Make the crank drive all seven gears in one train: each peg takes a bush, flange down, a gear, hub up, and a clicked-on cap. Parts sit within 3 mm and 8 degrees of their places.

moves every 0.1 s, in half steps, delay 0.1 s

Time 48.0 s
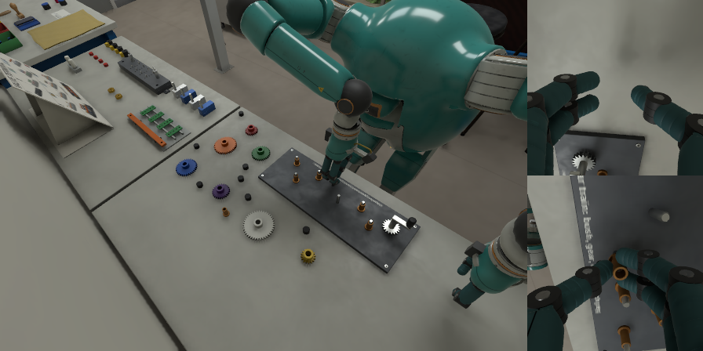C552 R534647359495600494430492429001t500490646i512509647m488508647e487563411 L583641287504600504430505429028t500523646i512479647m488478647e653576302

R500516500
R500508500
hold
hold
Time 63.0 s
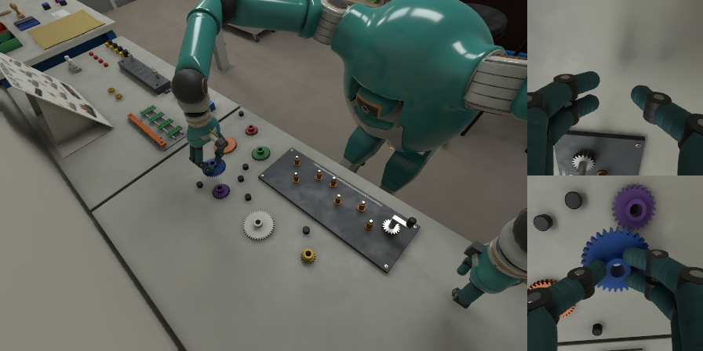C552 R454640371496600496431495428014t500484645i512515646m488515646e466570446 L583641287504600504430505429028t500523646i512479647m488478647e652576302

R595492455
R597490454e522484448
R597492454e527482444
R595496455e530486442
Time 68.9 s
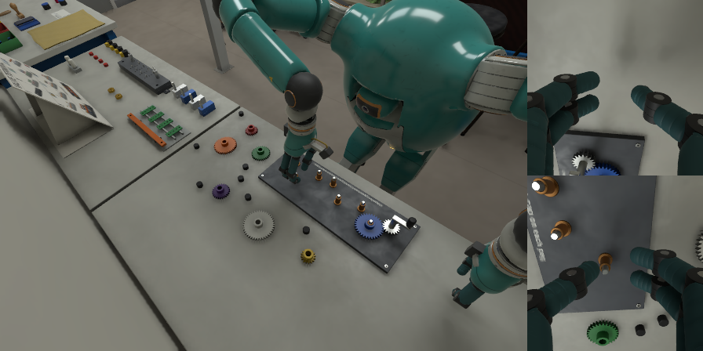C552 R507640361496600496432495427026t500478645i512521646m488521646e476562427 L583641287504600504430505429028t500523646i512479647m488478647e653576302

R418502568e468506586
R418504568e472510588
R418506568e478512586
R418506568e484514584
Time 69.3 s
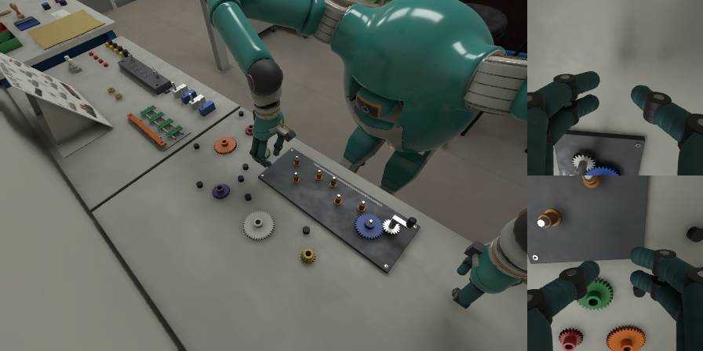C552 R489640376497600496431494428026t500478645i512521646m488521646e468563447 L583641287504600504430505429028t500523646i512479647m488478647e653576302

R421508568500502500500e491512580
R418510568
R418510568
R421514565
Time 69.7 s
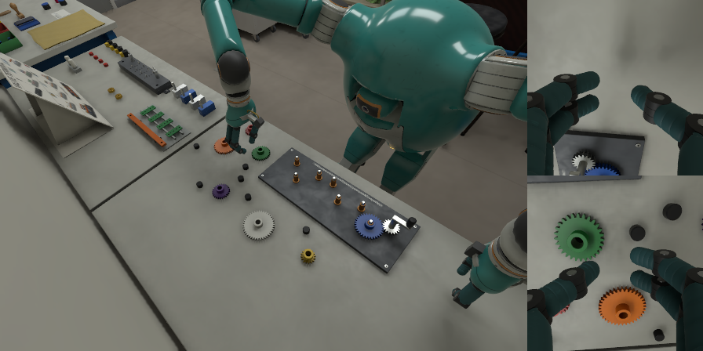C552 R469642393497600495431494428026t500478645i512521646m488521646e465568470 L583641287504600504430505429028t500523646i512479647m488478647e653576302

R424520562503502500500
R440524550
R465522529
R482516512
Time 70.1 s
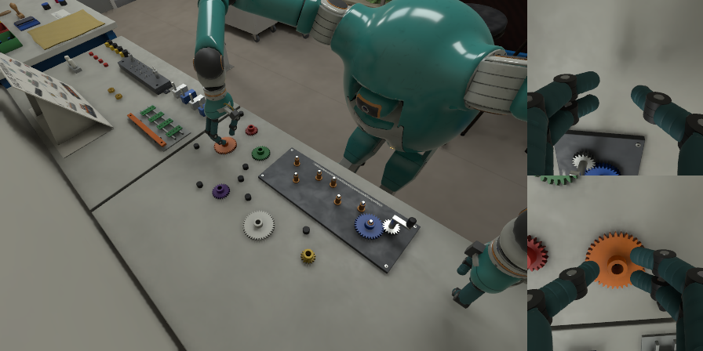C552 R456646405497600497430495429026t500478645i512521646m488521646e466571478 L583641287504600504430505429028t500523646i512479647m488478647e653576302

hold
R500502500
hold
hold
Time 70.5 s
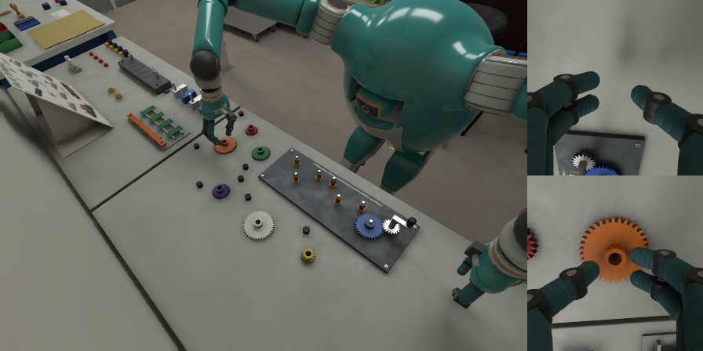C552 R454648406497600497430495429026t500478645i512521646m488521646e466572479 L583641287504600504430505429028t500523646i512479647m488478647e652576302

hold
R500514500e500496497
R500526500
R500526500
R500516500
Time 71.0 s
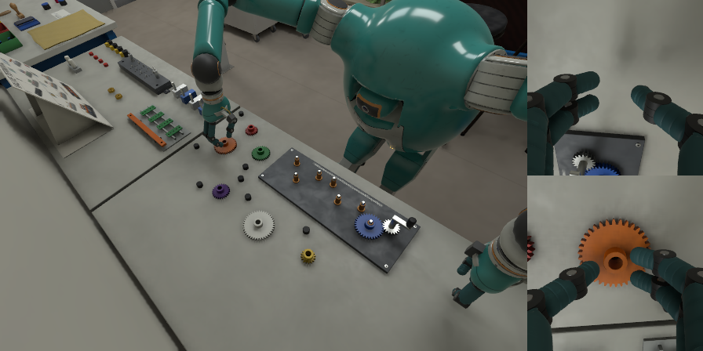C552 R454651406496600497430495429026t500478645i512521646m488521646e466572479 L583641287504600504430505429028t500523646i512479647m488478647e652576302

R500506500
hold
hold
Rt500504500i500496500m500496500
Rt500505500i500495500
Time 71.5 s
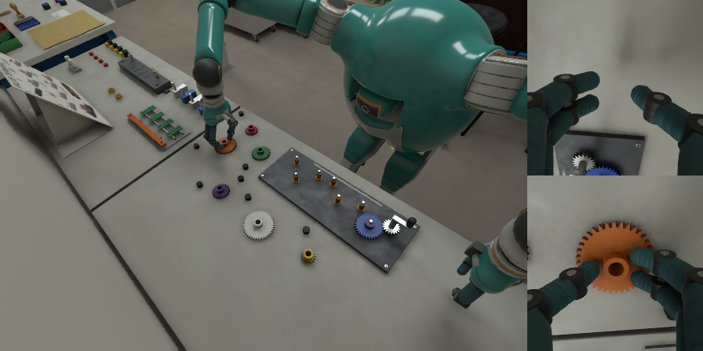C552 R454653406496600497430495429026t500478645i512521646m488521646e465573478 L583641287504600504430505429028t500523646i512479647m488478647e652576302

Rt500505500m500496500
Rt500505500i500495500m500495500
Rt500505500i500495500
Rt500499500i500499500m500495500
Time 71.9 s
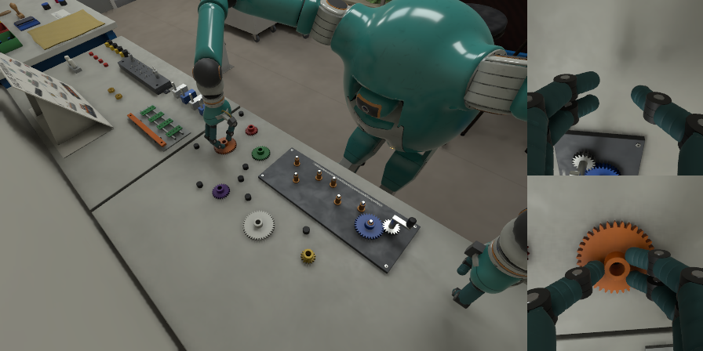C552 R454653406496600497430495429017t500483646i512516647m488517646e465573478 L583641287504600504430505429028t500523646i512479647m488478647e652576302

Rt500503499i500498499m500498499
Rt500507497i500495498m500497498
R502498499t500509497m500496498
R502486499t500507498m500497499
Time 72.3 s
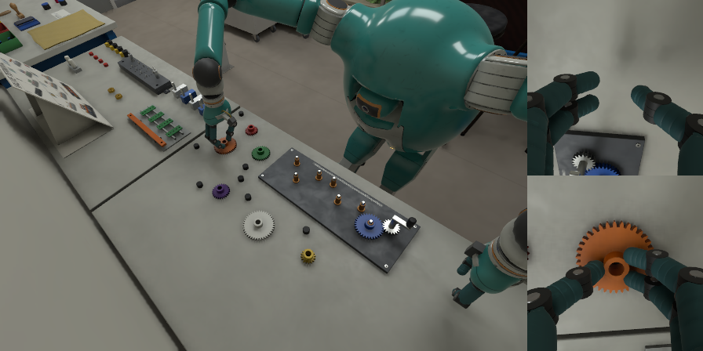C552 R454653406496600497430495429015t500483646i512515647m488515646e465573478 L583641287504600504430505429028t500523646i512479647m488478647e652576302

R508470494i500495498m500496499
R529456479498502501500
R552452462t500507497m500495498
R569460448500502500500
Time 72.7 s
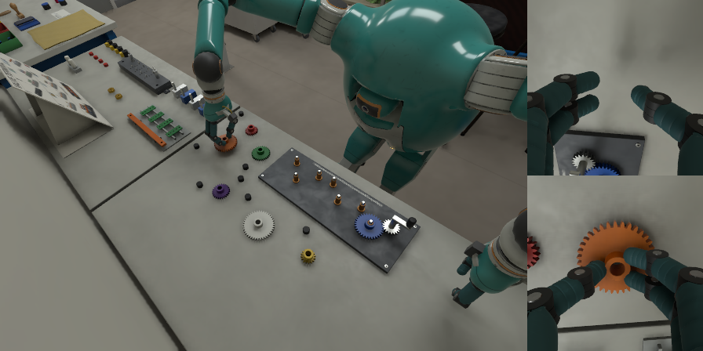C552 R456647404496600496430495429014t500484646i512515647m488515646e466571478 L583641287504600504430505429028t500523646i512479647m488478647e652576302

R578472441i500494498e500474438
R581480438502502499500e502474431
R581484438e506478425
R582490440500502500500e509482423
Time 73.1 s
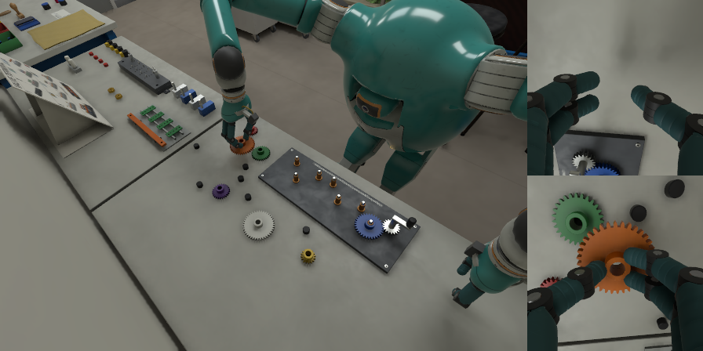C552 R473640392496600497429495430014t500484645i512516647m488515646e466566465 L583641287504600504430505429028t500523646i512479647m488478647e652576302

R584492438e513482419
R583494437499502498500t500507497i500493498m500495498e516488416
R581498438499504498500t500508497e522490414
R580502439m500494498e526492416
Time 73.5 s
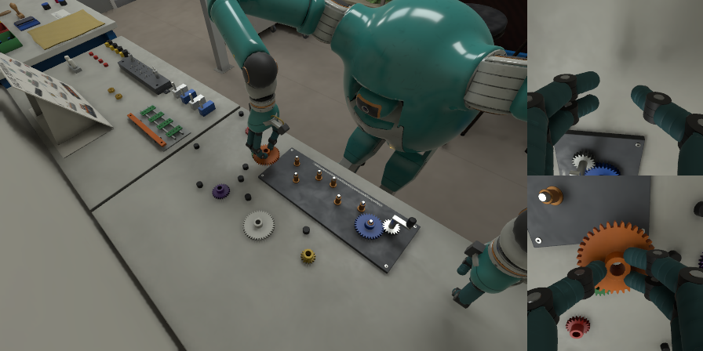C552 R493639376496600497427495431014t500484645i512515647m488515646e470561443 L583641287504600504430505429028t500523646i512479647m488478647e652576302

R573504444500502500500e530494420
R557506459
R535506474
R515504487
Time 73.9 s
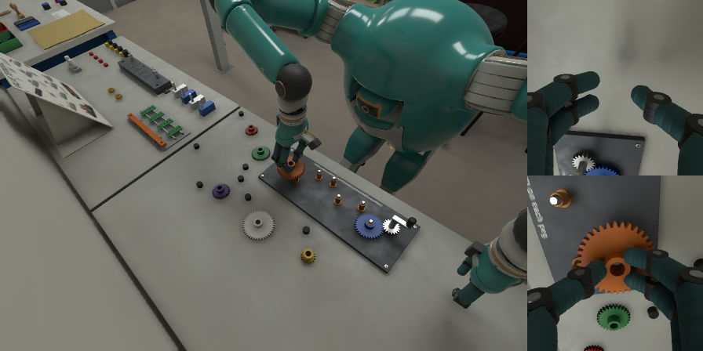C552 R507640365496600497426495432014t500484645i512515647m488515646e475561429 L583641287504600504430505429028t500523646i512479647m488478647e652576302

hold
hold
hold
R498510501500502500500
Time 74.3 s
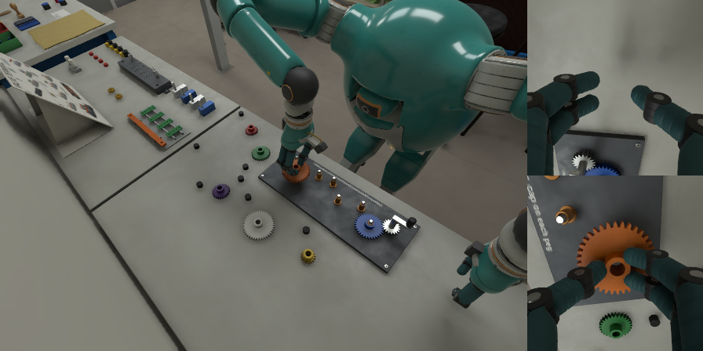C552 R508640364496600497426495432014t500484645i512515647m488515646e476561428 L583641287504600504430505429028t500523646i512479647m488478647e652576302

R498518501
R501518502
R500514500
R500514500
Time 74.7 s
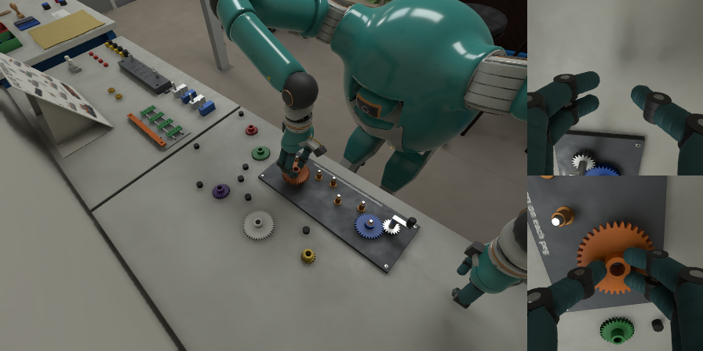C552 R508643365496600497426495433014t500484645i512515647m488515646e475562428 L583641287504600504430505429028t500523646i512479647m488478647e652576302

R500512500
R500514500
R500516500
R500516500
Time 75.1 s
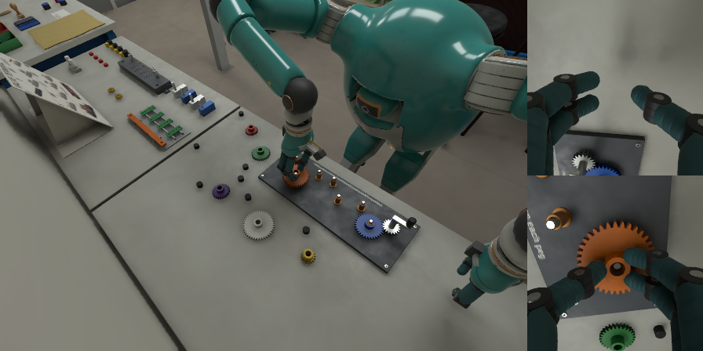C552 R508647365496600497426495433014t500484645i512515647m488515646e475565427 L583641287504600504430505429028t500523646i512479647m488478647e652576302

R500514500
R500514500
R500512500
hold
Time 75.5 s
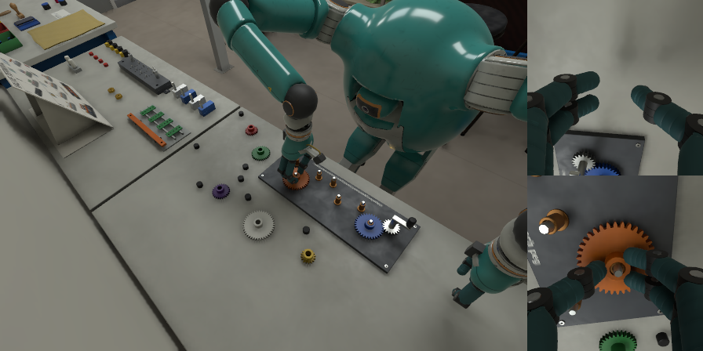C552 R508650365496600497426495433014t500484645i512515647m488515646e474566426 L583641287504600504430505429028t500523646i512479647m488478647e652576302

hold
Rt500506498i500494498m500496499
Rt500502499i500498499m500499499
Rt500499500i500501500m500501500
Rt500498500i500502500m500502500
Rt500497500i500503500m500503500
Rt500496500i500504500m500504500
Ri500504500
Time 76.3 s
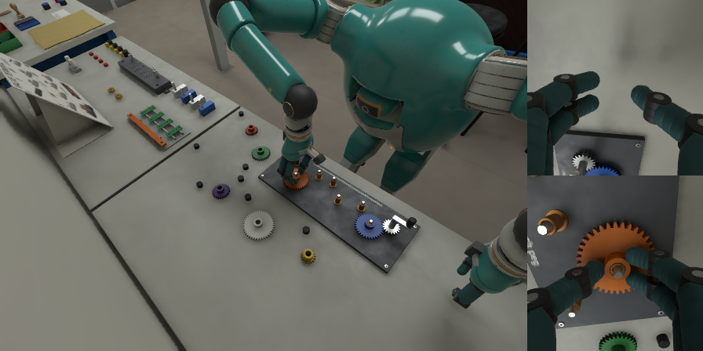C552 R508650365496600497426495433020t500481645i512518647m488518646e474566426 L583641287504600504430505429028t500523646i512479647m488478647e652576302

Rt500497500
R500498500m500502500
R500484500e504486505
R498470504e503478513
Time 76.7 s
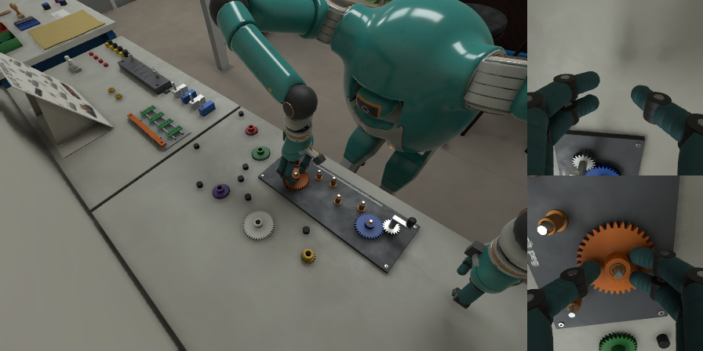C552 R508650365496600497426495433026t500478645i512521647m488521646e474566426 L583641287504600504430505429028t500523646i512479647m488478647e652576302

R486464524e491480536
R471466547e482482559
R458480568500498500500e475486580
R449494583
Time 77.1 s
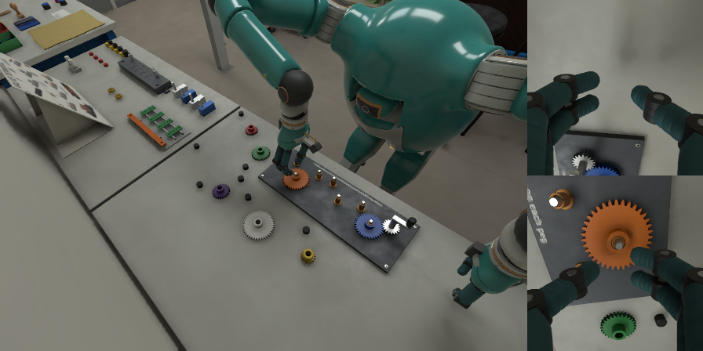C552 R505643370496600496426495433027t500478645i512521647m488522646e473562434 L583641287504600504430505429028t500523646i512479647m488478647e653576302

R448500587500496500500
R448502587
R448504587502498499500
R446506589502498499500e497512609
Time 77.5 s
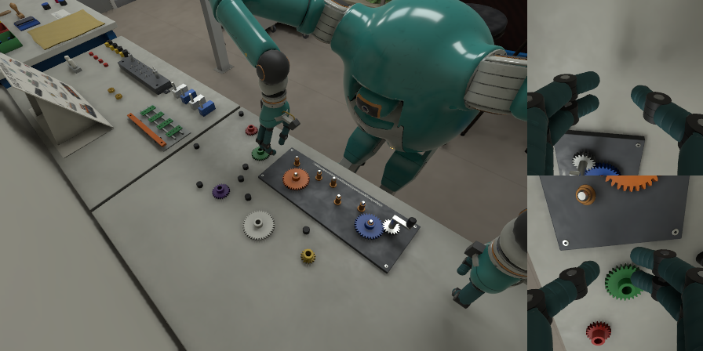C552 R494642388496600495427494431027t500478645i512521647m488522646e467563456 L583641287504600504430505429028t500523646i512479647m488478647e653576302

R448508587501496502500e505512607
R449508586e511518605
R451512582502498499500
R454518577502498499500
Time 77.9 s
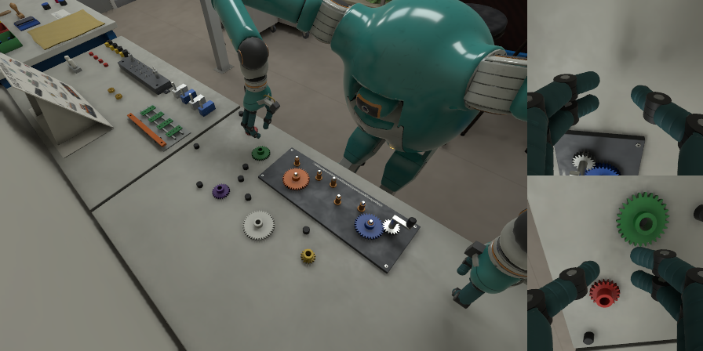C552 R483644408496600496429494430027t500478645i512521647m488522646e468566480 L583641287504600504430505429028t500523646i512479647m488478647e653576302

R468522555
R481520531501498502500
R492512512
R497504503
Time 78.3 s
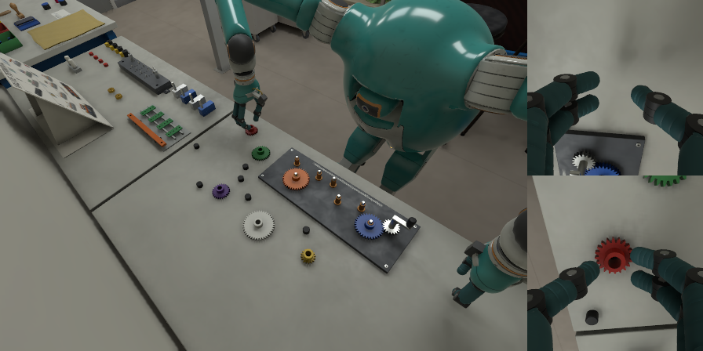C552 R475648420497600496430495429027t500478645i512521647m488522646e471571494 L583641287504600504430505429028t500523646i512479647m488478647e652576302

hold
hold
R500514500
R500526500
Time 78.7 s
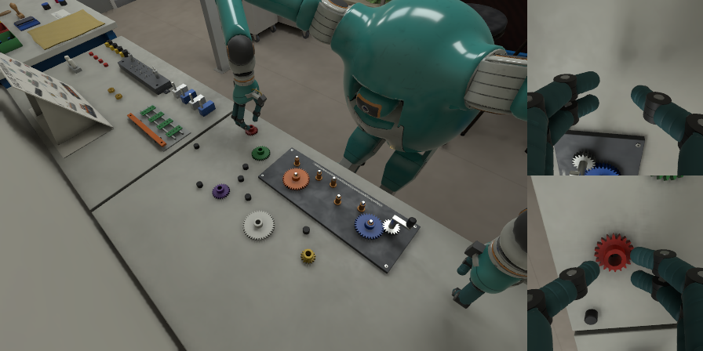C552 R475649421496600496430495429027t500478645i512521647m488522646e471571495 L583641287504600504430505429028t500523646i512479647m488478647e652576302

R500524500
R500514500
R500508500
hold
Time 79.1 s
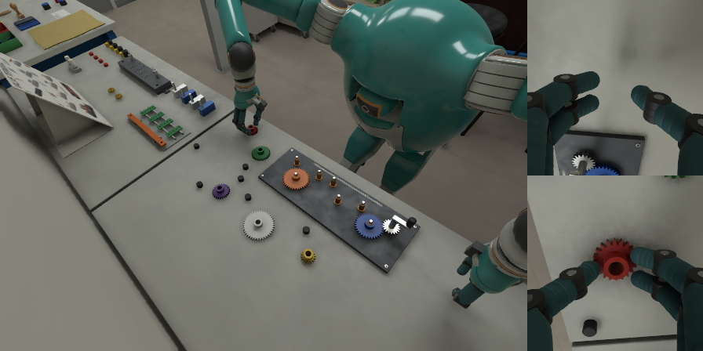C552 R475653421496600497430495429027t500478645i512521647m488522646e470572493 L583641287504600504430505429028t500523646i512479647m488478647e652576302

R500500500
hold
Rt500504500i500495500m500497500
Rt500505500m500496500
Rt500505500i500495500
Rt500505500i500495500m500496500
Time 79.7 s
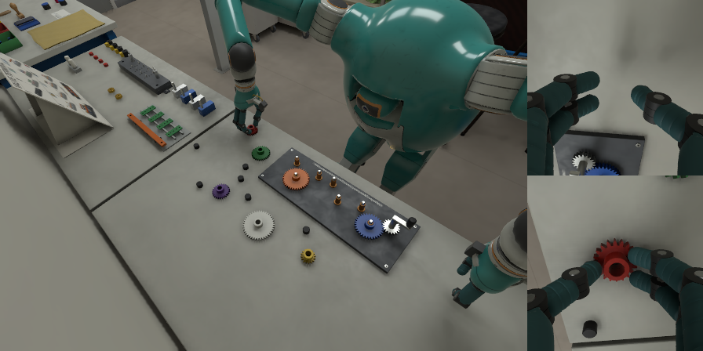C552 R475653421496600496430495429021t500481645i512518647m488520646e470573493 L583641287504600504430505429028t500523646i512479647m488478647e652576302

Rt500505500i500495500m500496500
Rt500499500i500499500m500496501
Rt500501499i500498499m500501500
Rt500505498i500495498m500498499
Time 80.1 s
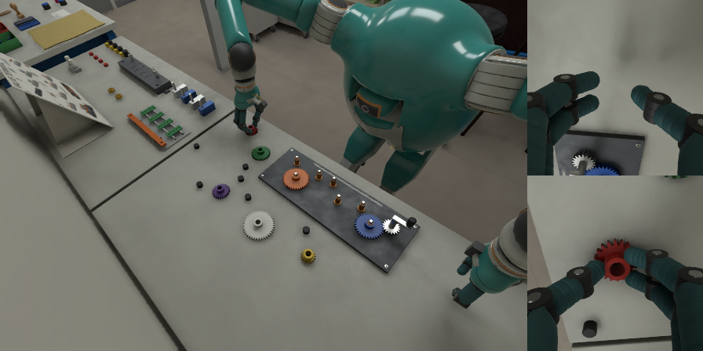C552 R475653421496600496430495429016t500482646i512516647m488516647e470572493 L583641287504600504430505429028t500523646i512479647m488478647e652576302

Rt500510497i500493498m500496498
Rt500511497i500492498m500494498
R500498500t500509497i500492497
R502484499i500491497
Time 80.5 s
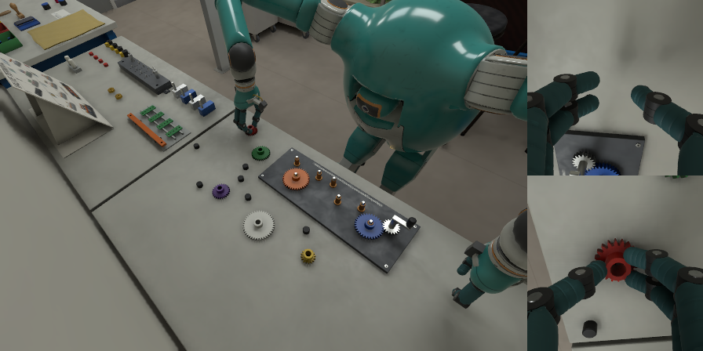C552 R475653421496600496430495429014t500485646i512516647m488516646e470572493 L583641287504600504430505429028t500523646i512479647m488478647e652576302

R506468492
R525456471
R548452448500498500500e488470442
R564458429e486462413
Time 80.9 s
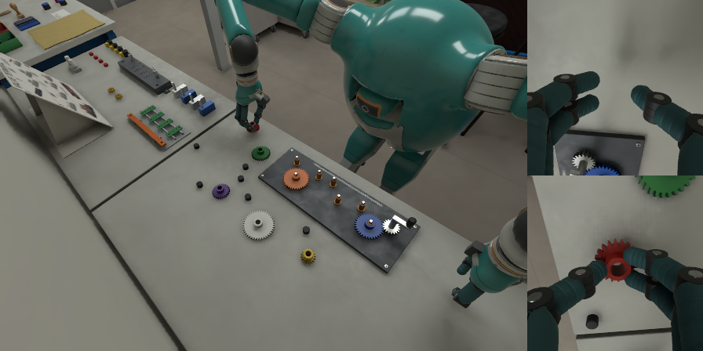C552 R479646417496600496430495429014t500485646i512515647m488516646e470571492 L583641287504600504430505429028t500523646i512479647m488478647e652576302

R570468421500498500500e487462399
R572478420e493466391
R573484419500498500500e501470385
R573486419500496500500e509474386
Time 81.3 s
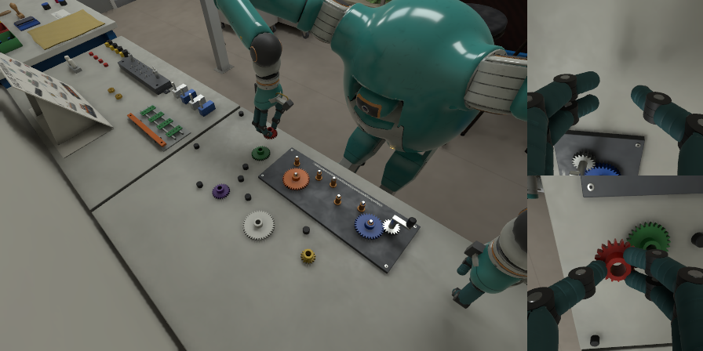C552 R494639399496600496431495428014t500485646i512515647m488516646e468562470 L583641287504600504430505429028t500523646i512479647m488478647e652576302

R573488416e518478387
R573490416499498498500e526480390
R573494419
R573496419499498498500
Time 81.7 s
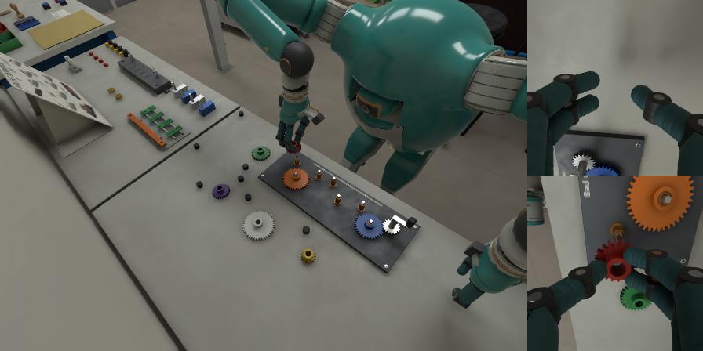C552 R510637381496600496433495426014t500485646i512515647m488516646e472557445 L583641287504600504430505429028t500523646i512479647m488478647e652576302

R573498419
R575498418500498500500e553498404
R573500416500496500500e561500408
R573502416e565504415
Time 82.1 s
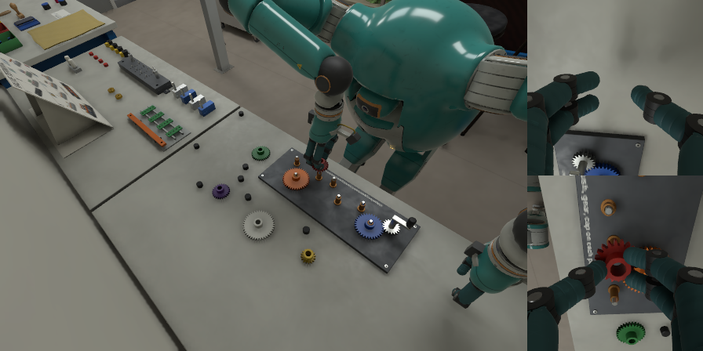C552 R526636363496600497434495425014t500485646i512515647m488516646e482557422 L583641287504600504430505429028t500523646i512479647m488478647e652576302

R573506419497498500500
R570508421497498500500
R565512428
R549514446499498498500
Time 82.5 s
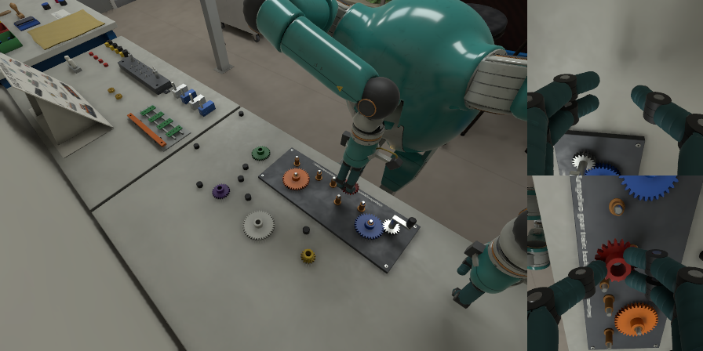C552 R542638345497600497435495424014t500485646i512515647m488516646e497560404 L583641287504600504430505429028t500523646i512479647m488478647e652576302

R529514469
R510510487498498501500
R502504496
hold
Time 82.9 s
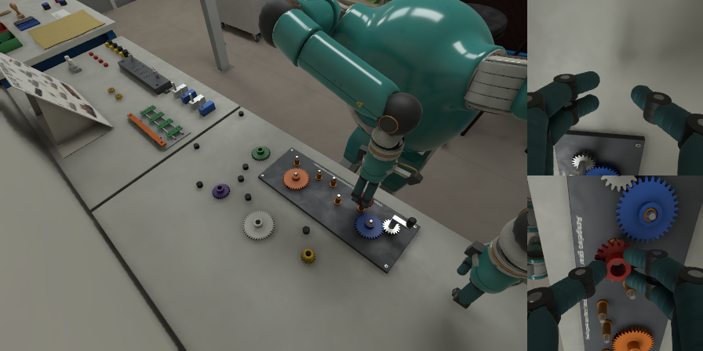C552 R548640339496600496436495423014t500485646i512515647m488516646e504564397 L583641287504600504430505429028t500523646i512479647m488478647e652576302

hold
R498506501499504498500
R500514500499508498500
R500516500500506500500e506498498
R500514500e506498498
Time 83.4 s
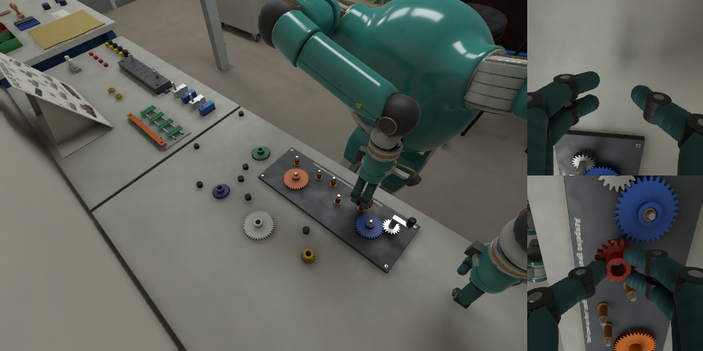C552 R548642339497600496434495425014t500485646i512515647m488516646e504564396 L583641287504600504430505429028t500523646i512479647m488478647e652576302

R500512500e500506497
R501514502
R500514500
R500516500
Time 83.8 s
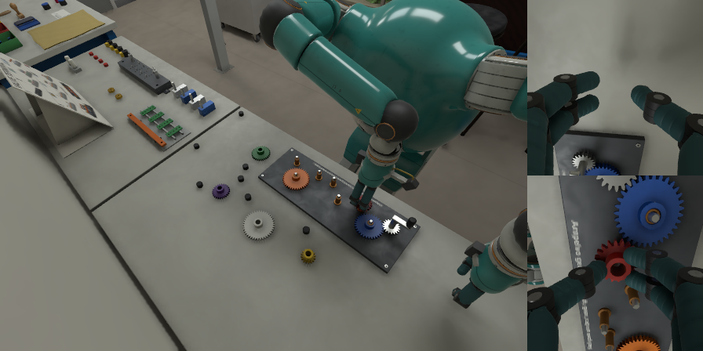C552 R548645339497600496433495426014t500485646i512515647m488516646e504566396 L583641287504600504430505429028t500523646i512479647m488478647e652576302

R500516500
R500514500
R500514500
R500512500
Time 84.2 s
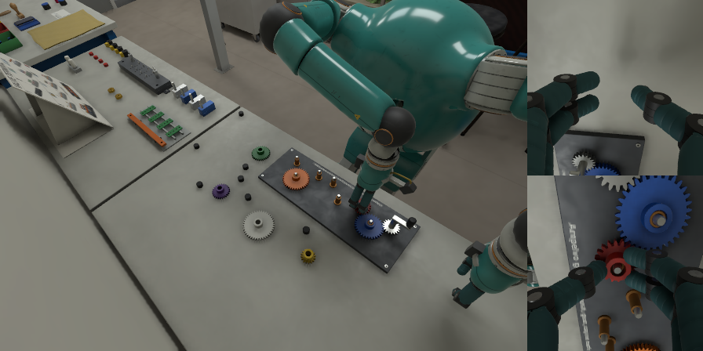C552 R548648339497600496433495426014t500485646i512515647m488516646e504567395 L583641287504600504430505429028t500523646i512479647m488478647e652576302

hold
hold
hold
Rt500504499i500496499m500497499 L487498506
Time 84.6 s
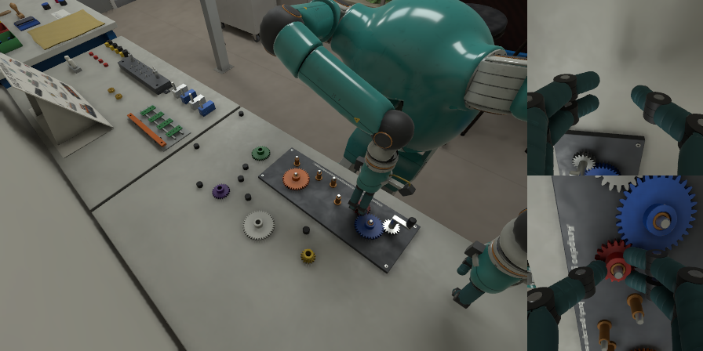C552 R548650339497600496433495426014t500485646i512515647m488516646e504568395 L583641287504600504430505429028t500523646i512479647m488478647e652576302

R500498500t500499500i500499500m500499500 L469496513
R500486500t500499500i500501500m500502500 L444496523
R497472503t500498500i500503500m500503500 L421498534
R481460515500502500500t500497500i500504500m500504500 L409498541
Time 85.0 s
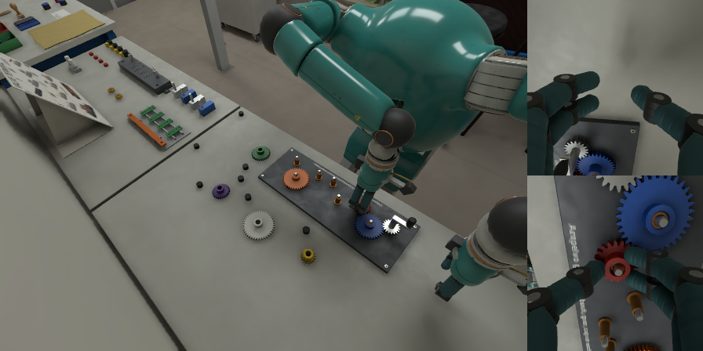C552 R548647339497600496433495426017t500483646i512517648m488517647e504567395 L574641291504600504430505429028t500523646i512479647m488478647e646574300

R461456532t500494499i500506499m500505500e467464538 L404500543
R441468548t500496499i500504499m500503500e450466552 L401500543
R429484561 L402500542
R423494567t500499500 L402502542e402480501
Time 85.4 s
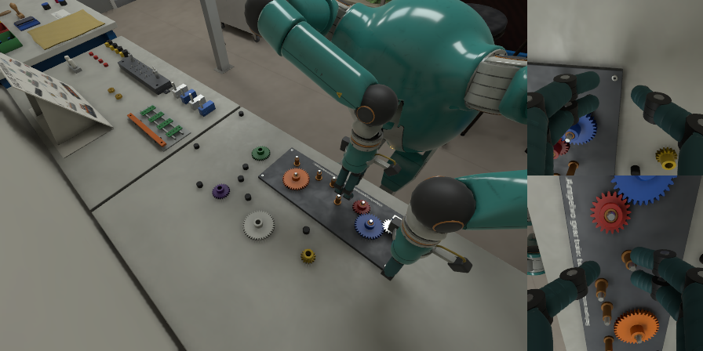C552 R538640347497600496433494426027t500478645i512522647m488522647e497561403 L553640300504600504430506429028t500523646i512479647m488478647e625568295

R423498567500502500500 L405504542e400484508
R423498567 L404502543e399490513
R423500567503502500500i500499500 L402502542e400498517
R421502565503502500500 L402504542e403500523
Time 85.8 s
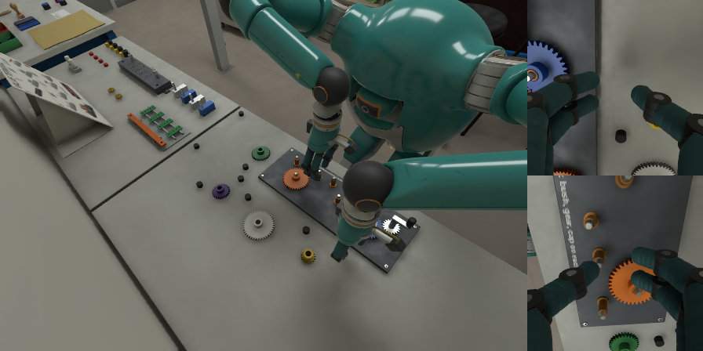C552 R521639362497600495432494427027t500477645i512522647m488522647e483559419 L531641309504600504430506429028t500523646i512479647m488478647e603565297

R423504564 L405504542e405504529
R423506567500502500500 L404506541e407508535
R423508567 L402506542
R423512567 L404508543
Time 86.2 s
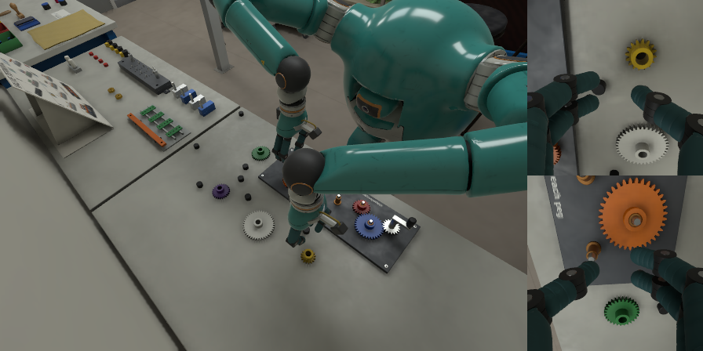C552 R502641378497600495431494428027t500477645i512521647m488522647e470560443 L507642319504600504430506429028t500523646i512479647m488478647e576567306

R424516565501502502500e477514589 L404510543
R428520560e485514580 L408512540
R435524553e489518569 L416516536
R455526537e493516545 L439518527
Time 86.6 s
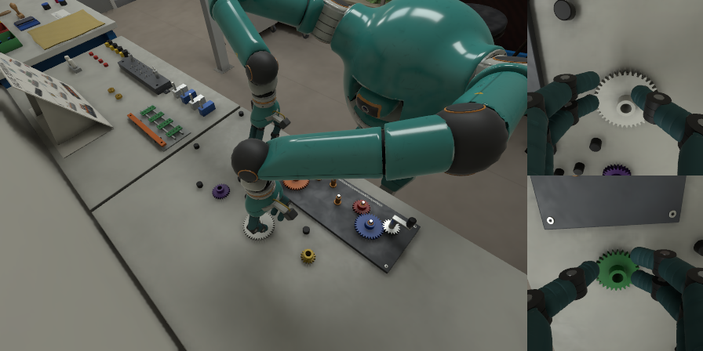C552 R486645392496600496430494429027t500477645i512521647m488522647e466564461 L487644328505600504430506429028t500523646i512479647m488478647e557574318

R477522519 L466514515
R492514506 L485508504
R498504501500502500500
hold
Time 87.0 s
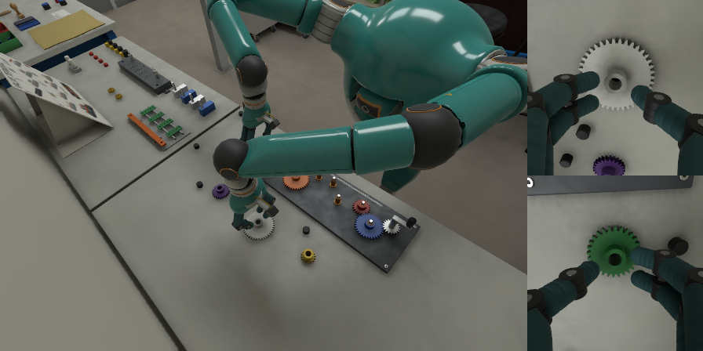C552 R483648394496600496430495429027t500477645i512521647m488522647e466566464 L482646330504600504430506429028t500523646i512479647m488478647e552577322

hold
L500516500
L502528499
L503526500
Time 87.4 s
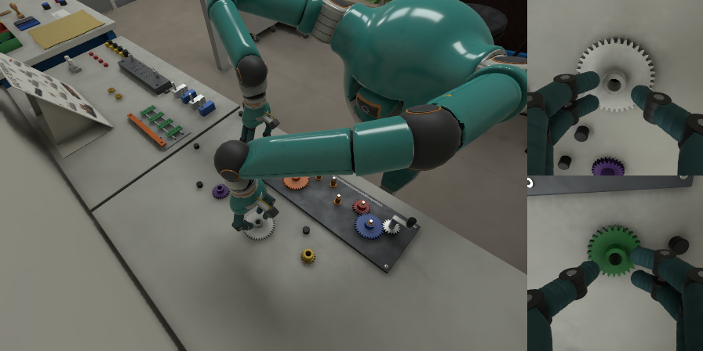C552 R483648395496600496430495429027t500477645i512521647m488522647e466566464 L482649330504600504430505429028t500523646i512479647m488478647e552577322

L500516500
L500508500
hold
hold
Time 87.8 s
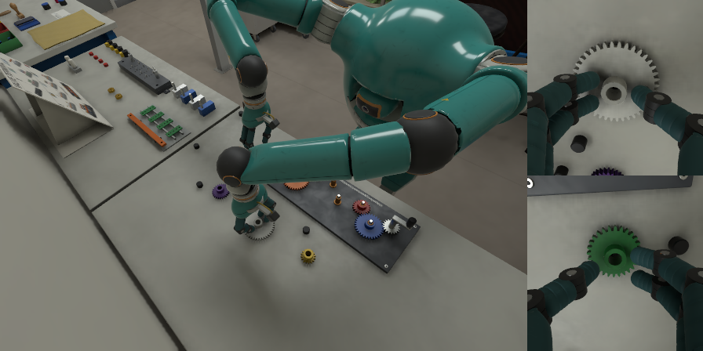C552 R483648394496600496430495429027t500477645i512521647m488522647e466566464 L482652330504600504430505429028t500523646i512479647m488478647e552579321

Lt500496500i500504500m500504500
Lt500495500i500505500m500505500
Lt500495500i500505500m500505500
Lt500495500i500505500m500505500
Lt500495500i500505500m500505500
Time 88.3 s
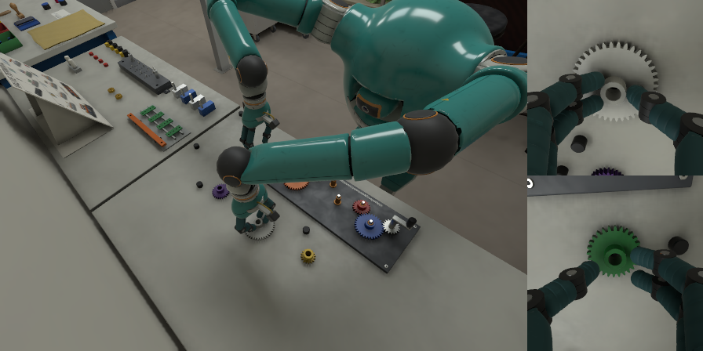C552 R483648394496600496430495429027t500477645i512521647m488522647e466566464 L482652330504600504430505429018t500518646i512483647m488483647e552579321

Lt500500499i500501500m500505500
Lt500497499i500502499m500502499
Lt500494497i500504498m500503498
Lt500490497i500506498m500504498
Lt500493498i500505499
